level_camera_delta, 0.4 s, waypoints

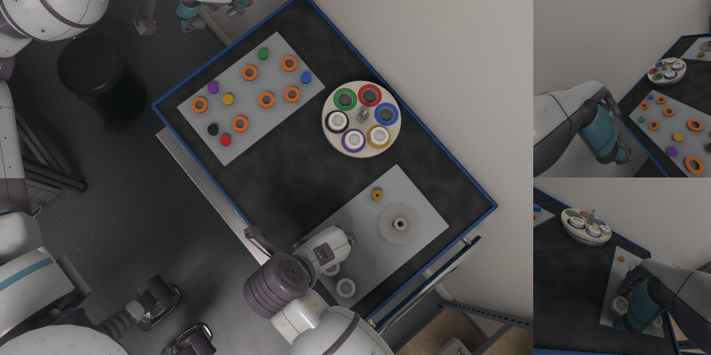R 110 1003 19, 0 100 0, 91 0 42, 47, tips 21 24 153, 33 91 155, 9 91 155. L -100 848 456, 1 100 1, -95 1 -33, 24, tips 24 -27 133, 25 -89 135, 8 -54 93. Base. Camera 1042, 0 99 17, 100 0 0

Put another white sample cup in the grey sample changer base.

R500502500500500500492t500505500i500494500m500495500 L500500500500500500499t500500500i500500500m500500500 B500500500
